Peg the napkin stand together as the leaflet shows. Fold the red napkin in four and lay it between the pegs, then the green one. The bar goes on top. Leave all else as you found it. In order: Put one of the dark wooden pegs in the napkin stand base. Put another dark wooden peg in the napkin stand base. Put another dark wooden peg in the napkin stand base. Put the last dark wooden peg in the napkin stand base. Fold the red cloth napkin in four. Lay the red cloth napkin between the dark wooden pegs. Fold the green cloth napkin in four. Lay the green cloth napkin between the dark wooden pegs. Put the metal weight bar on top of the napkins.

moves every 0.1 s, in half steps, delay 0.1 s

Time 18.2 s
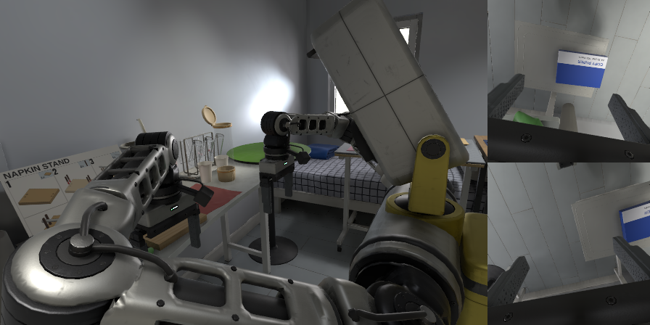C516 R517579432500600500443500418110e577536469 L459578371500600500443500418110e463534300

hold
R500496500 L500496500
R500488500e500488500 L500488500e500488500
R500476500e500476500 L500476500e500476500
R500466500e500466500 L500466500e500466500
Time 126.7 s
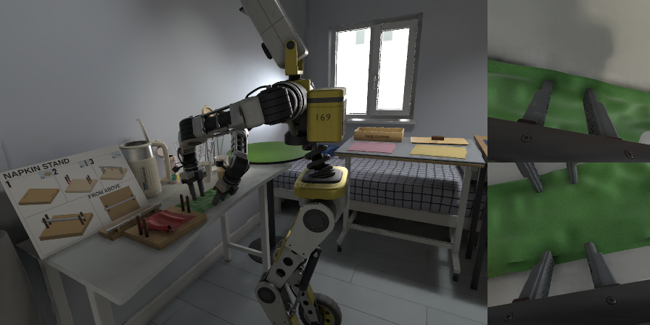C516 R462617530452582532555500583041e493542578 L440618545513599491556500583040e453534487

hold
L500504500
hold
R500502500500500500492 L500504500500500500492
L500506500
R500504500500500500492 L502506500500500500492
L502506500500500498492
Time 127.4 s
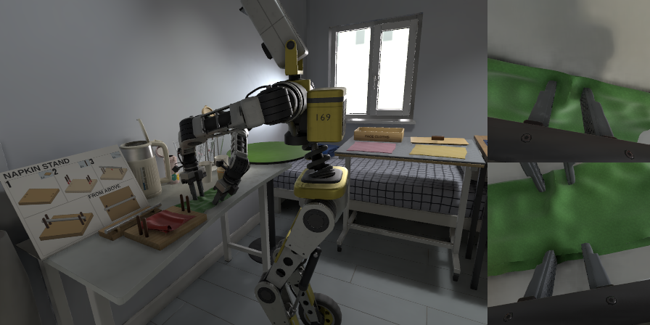C516 R462617530452582532555500583026e493542578 L440618545513599491555500583029e453534488

R502504502500500498492 L500504498500500498492
L500506498500500500492
R500502500498500500492 L500506498500500500492
L502506500500500500492
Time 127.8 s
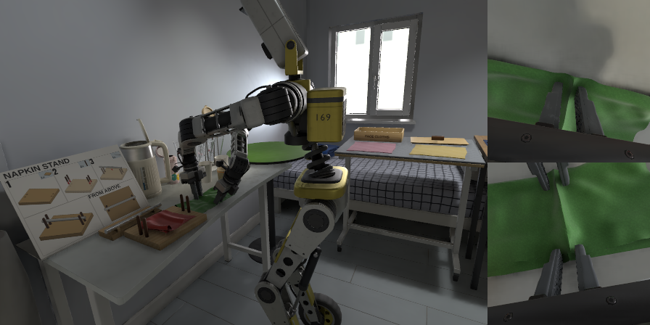C516 R462617530452582532555500583010e493542578 L440618545513599492555500583014e453534487

R500504500500500500496 L502504500500500498494
L502506500500500498496
R500504502500500498497 L502506498500500500497
hold
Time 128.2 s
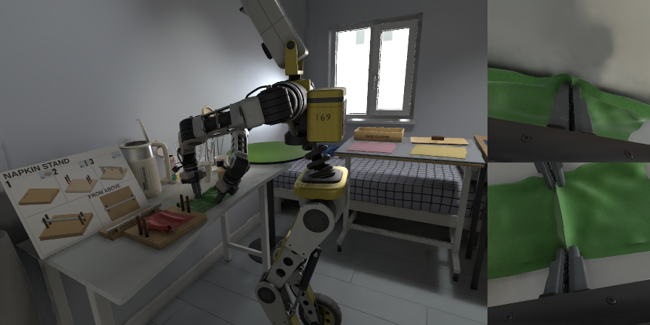C516 R462617530452582532555500583002e493542578 L440618545513599492555499583002e453534487

hold
R502502500 L500506498500500498497
hold
R500504500
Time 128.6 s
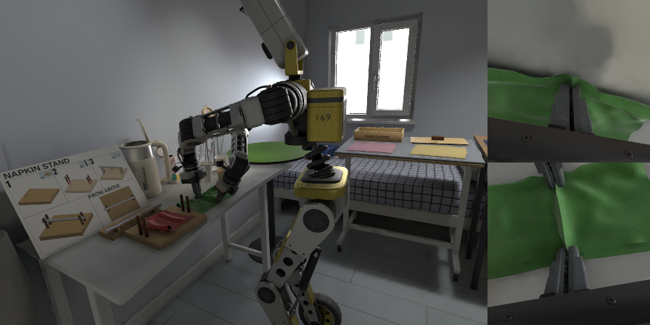C516 R462617530452582532555500583002e493542578 L440618545513599492555499583002e453534487

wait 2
R502480502498498500500 L501482496498496500500
R504454503498494500500 L501456496498494500500
R503424505500490500500 L499422496500490500500
R505402505500488498500 L501400492500486500500
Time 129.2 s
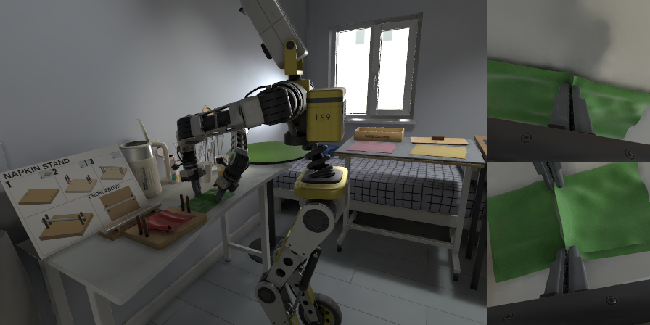C516 R463611531451582530553500585002e493537582 L440612545514599492553500585002e450529484

R506390503500486498500 L499390492498486500500e480432474
R506390501500484500500 L500392488498484500500e484430475
R507398493500478498500 L503396472498478500500
R509406481500470498500 L506404454500470500500
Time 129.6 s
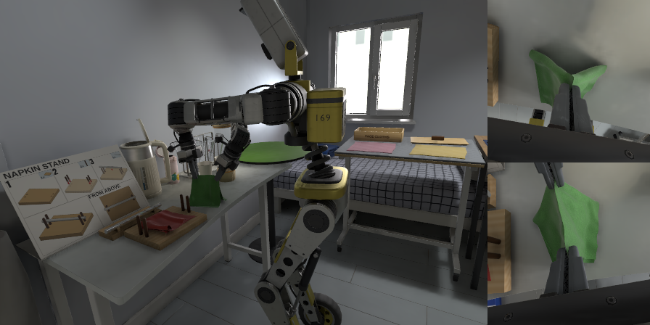C516 R464587531448582523542500591002e492522589 L440588542514599493542500591002e446514475

R512420466498462498500e500442512 L508420432500462500500
R512434455499456496500 L509434416498456500500
R513440451500454498500 L510440408498454500500
R513444449500454500500 L510442408500452498500e511460392
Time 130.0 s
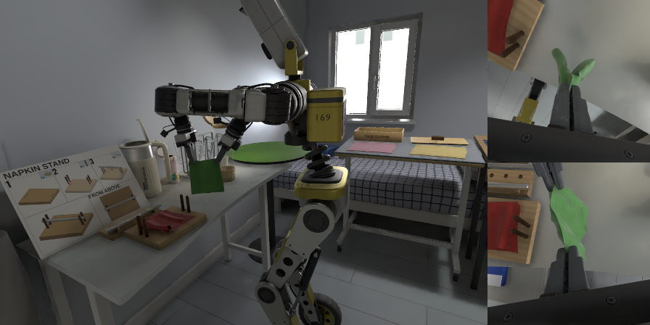C516 R466570523446584507514500599002e493511590 L441571527514599497513501599002e444505454

R511448447498452502500 L511448404500452498500
R508456445498450502500 L511458400496452497500
R501476437498450500500 L510476396494450497500
R494496432497450495500 L509494392495450495500
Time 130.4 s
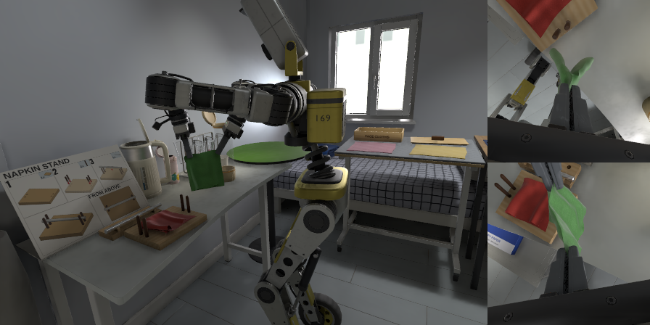C516 R468560511446583486477501597002e493507590 L444560505515599502477501597002e449500430

R490510429495450493500e492512486 L509508390495452495500e549512397
R488514429493450495500e493516484 L511514390493454495500e556514402
R489518427490450496500 L511518390491454494500
R489522427490450498500 L509522392491454494500
